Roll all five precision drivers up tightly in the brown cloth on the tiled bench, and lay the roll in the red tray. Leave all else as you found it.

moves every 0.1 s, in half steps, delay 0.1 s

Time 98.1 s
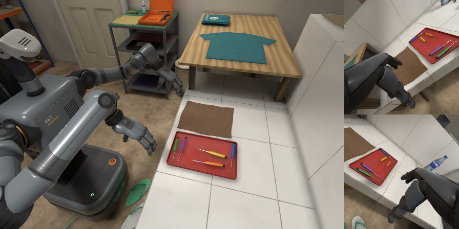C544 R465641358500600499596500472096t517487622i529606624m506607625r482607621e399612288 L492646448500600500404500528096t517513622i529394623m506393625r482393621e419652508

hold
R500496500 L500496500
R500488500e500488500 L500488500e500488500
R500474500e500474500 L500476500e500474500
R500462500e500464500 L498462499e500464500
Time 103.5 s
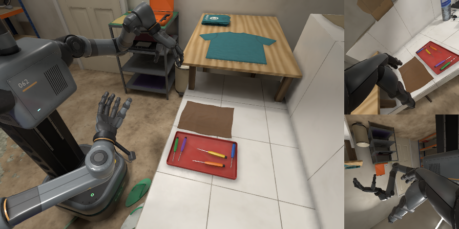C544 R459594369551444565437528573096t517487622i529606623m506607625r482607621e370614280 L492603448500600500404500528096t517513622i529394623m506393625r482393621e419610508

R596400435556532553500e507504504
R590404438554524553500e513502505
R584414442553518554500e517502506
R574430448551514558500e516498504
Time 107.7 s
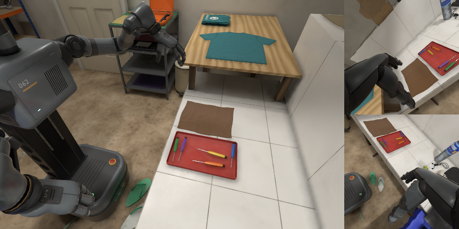C544 R429617296455588513589542519096t517487622i529606623m506607625r482607621e346596272 L496601446510599507405507532096t517513622i529394623m506393625r482393621e421607508

L525480482517510475500
L527476478522514471500e505470507
L528472476526516466500e509462505
L527468473530518464500e505464507
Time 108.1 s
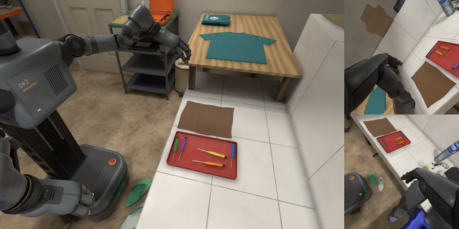C544 R429617296455588513589542519096t517487622i529606623m506607625r482607621e346596272 L503596443531593522412520543096t517513622i529394623m506393625r482393621e423600508

L525466468534522461500e507462504
L525462465537524458500e507458504
L521460464541526456500e504456505
L514460460544528453500e499450506
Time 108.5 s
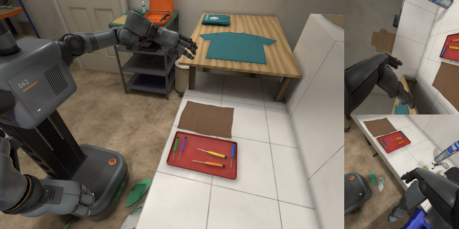C544 R429617296455588513589542519096t517487622i529606623m506607625r482607621e346596272 L509587436561570537429529564096t517513622i529394623m506393625r482393621e424591509

L507460456550532451500e494448508
L502468449555538454500e494454508
L504492435551546461500e497472501
L508518419539556473500e505506498
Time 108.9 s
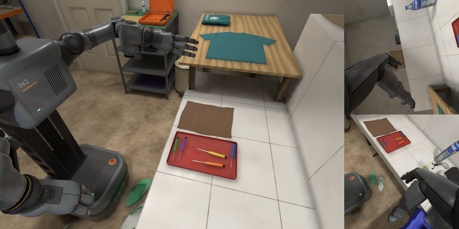C544 R429617296455588513589542519096t517487622i529606623m506607625r482607621e346596272 L511580424589530535459517589096t517513622i529394623m506393625r482393621e424582510

L508536410529560483500e511528492
L500544403523562485500e516544486
L488544401522564480500e514548487
L475544404519566476500e513546484
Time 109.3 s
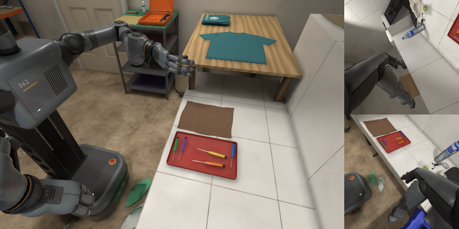C544 R429617296455588513589542518096t517487622i529606623m506607625r482607621e346595272 L511587403599513497503499600096t517513622i529394623m506393625r482393621e427590507

L461544406514568473500
R500500500 L447544407512568468500
L421524396518572448500
L392488382527572417500
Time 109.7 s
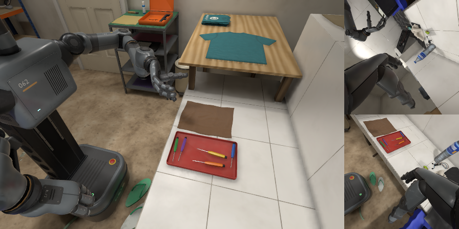C544 R429617296455588513589542519096t517487622i529606623m506607625r482607621e346596272 L499595380586491449548479585096t517513622i529394623m506393625r482393621e430598503

L371466379533566396500
L362472393534560387500
L359492412533558384500
L363516429532558386500
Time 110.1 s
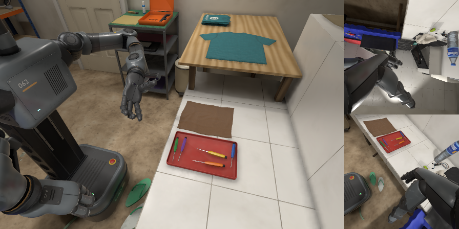C544 R429617296455588513589542519096t517487622i529606623m506607625r482607621e346596272 L469590356530460413538421549096t517513622i529394623m506393625r482393621e441591494

L370538447534560387500
L387558466534560390500
L415560486533554405500e522426457
L448544500532540429500e513422466
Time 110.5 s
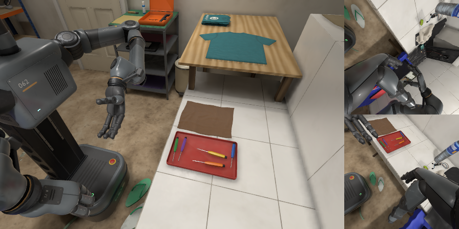C544 R429617296455588513589542519096t517487622i529606623m506607625r482607621e346596272 L443602347467486407480404521096t517513622i529394623m506393625r482393621e447578485

L472526510532526447500e503420472
L488520514532520456500e498422474
L500514518531516457500e492424480
L510512521528512458500e487426482
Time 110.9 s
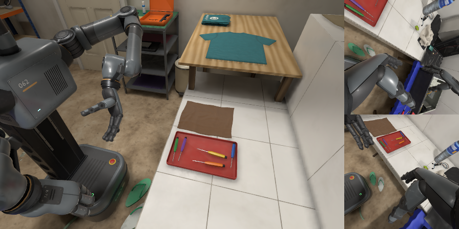C544 R429617296455588513589542519096t517487622i529606623m506607625r482607621e346596272 L439608351453522415449414505096t517513622i529394623m506393625r482393621e447561480

L512514529531512457500e482430482
L504524536537520454500e482434477
L497536546544530450500e482438475
L497540555547536448500e482442473
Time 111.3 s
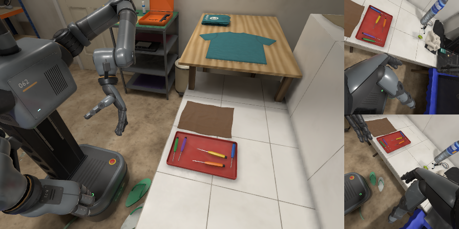C544 R429617296455588513589542519096t517487622i529606623m506607625r482607621e346596272 L441614359455559433423436495096t517513622i529394623m506393625r482393621e443547476

L506534559548534450500e480446474
L516524560546530454500e477448475
L523516559544526458500e476454476
L527506557543522461500e477458479
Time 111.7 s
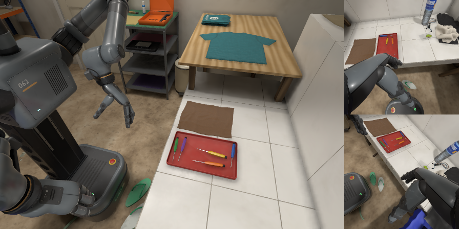C544 R429617296455588513589542519096t517487622i529606623m506607625r482607621e346596272 L445621374470590467406467498096t517513622i529394623m506393625r482393621e438536471

L529500553539518464500e478462482
L530494547534516468500e477466484
L526490541530512473500e478470486
L524488537525510477500e481476488
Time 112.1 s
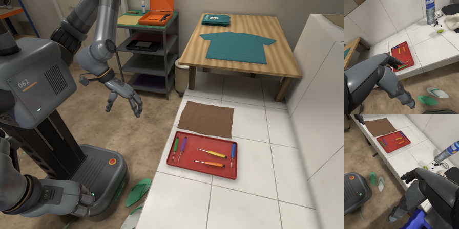C544 R429617296455588513589542519096t517487622i529606623m506607625r482607621e346596272 L452620385490599494401490503096t517513622i529394623m506393625r482393621e433529468

L520488531522506480500e485480490
L517490524517504484500e488486492
L511492517514504489500e490488493
L508494511508504493500
